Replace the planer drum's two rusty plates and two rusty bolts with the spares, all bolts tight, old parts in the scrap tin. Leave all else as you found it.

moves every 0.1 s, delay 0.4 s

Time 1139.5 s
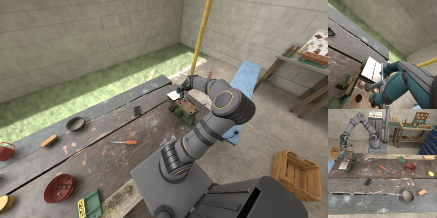C551 R529639397503600496463504593052t512507604i520572605m505572605e549560303 E462552

hold
R499501499
hold
R500500500499499500500
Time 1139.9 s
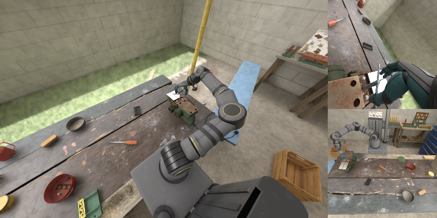C551 R530637398502600500407502536052t512507604i520572605m505572605e564585312 E462552

hold
hold
hold
R500499500500525499500
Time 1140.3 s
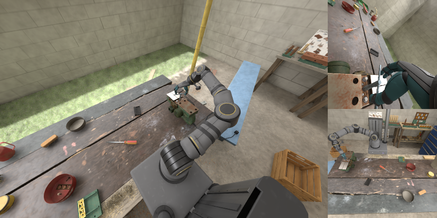C551 R530637398500600500402500521052t512507604i520572605m505572605e563590317 E462552

R501497500500550499500e509467460
R501494499500572500500
R501491497501581501500
R499491497501583501500
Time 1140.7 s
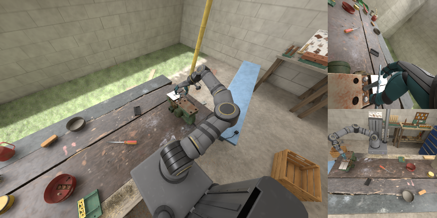C551 R530637398500600500402500522052t512507604i520572605m505572605e563590317 E462552

R499493496501582501500
R500493496501580500500
R501489497502577500500e395448501
R501485499504576499500e418472505
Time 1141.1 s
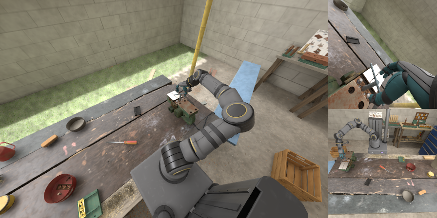C551 R530635398502600499439502579052t512507604i520572605m505572605e563577306 E462552

R501484500504578498500e448491513
R500488501504581498500e470504527
R500492502503584497500e484515541
R499496501502585496500e490526552
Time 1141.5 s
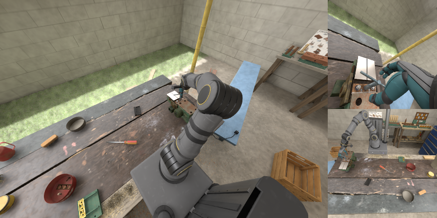C551 R530635396500600495516505599052t512507604i520572605m505572605e536552302 E462552

R498498500501586496500e491536559
R497499499500587497500
R496500499499587498500
R495502499498575498500
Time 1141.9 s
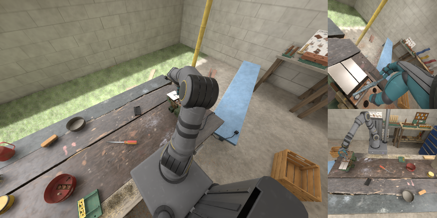C551 R530632396497600499584503555052t512507604i520572605m505572605e523551308 E462552

R496507499498551499500
R496512499498527499500
R498516499
R499516499499498500500
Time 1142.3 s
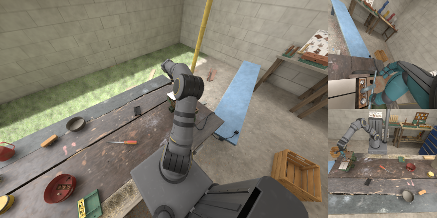C551 R530631396499600502595502468052t512507604i520572605m505572605e521562325 E462552

R500512500500484500500e504491493
R500506499500471500500e505481485
R501502499500463500500e506474478
R501500499500453500500
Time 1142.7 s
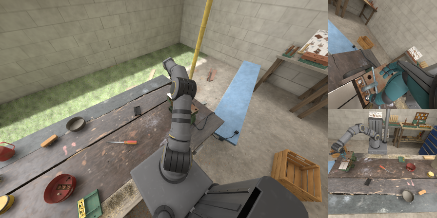C551 R529635396500600500580500439052t512507604i520572605m505572605e519572334 E462552

R502499500500440500500
R502499500500428500500
R502499500500420500500e509461445
R501499499500416500500
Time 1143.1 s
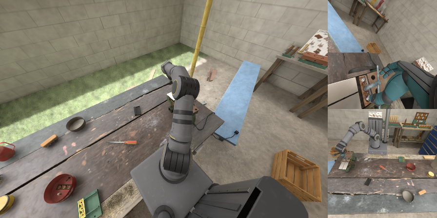C551 R530637396500600500593500463052t512507604i520572605m505572605e520568331 E462552

R501500500500415500500
R500500500500416500500
R500500501500421500500e533495470
R501500502501426500500
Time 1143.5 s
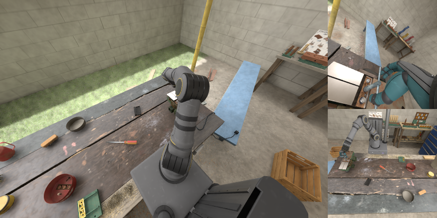C551 R530637396499600500594501534052t512507604i520572605m505572605e522557318 E462552

R502499504502426501500
R502495506503424502500
R503491507504421503500
R504489506504418504500
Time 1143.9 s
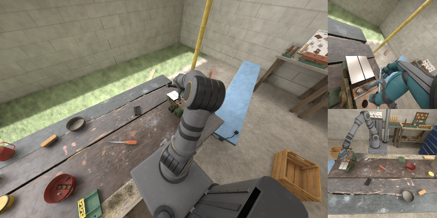C551 R530638396500600496535503594052t512507604i520572605m505572605e526551305 E462552

R503492504502416504500e553596532
R502497502501416503500e520581549
R500501501500434503500
hold
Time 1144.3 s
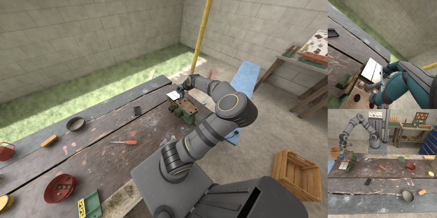C551 R529638397502600497457504590052t512507604i520572605m505572605e553563303 E462552

R499501499499500502500
R501498498499537501500
R501495498499564500500e503452453
R501492497500577501500
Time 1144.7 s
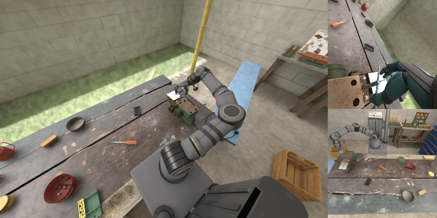C551 R530637398502600501405501533052t512507604i520572605m505572605e565588313 E462552

R500491497501582501500
R499492497501583501500
R500493496501582501500
R500490497502580501500
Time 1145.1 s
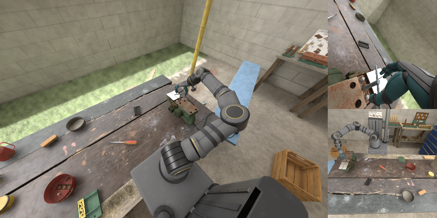C551 R530636398502600499421502561052t512507604i520572605m505572605e566585310 E462552

R501486498503581500500e410464507
R501484500504583499500e441487516
R501487501504585497500e468504529
R500492502503587496500
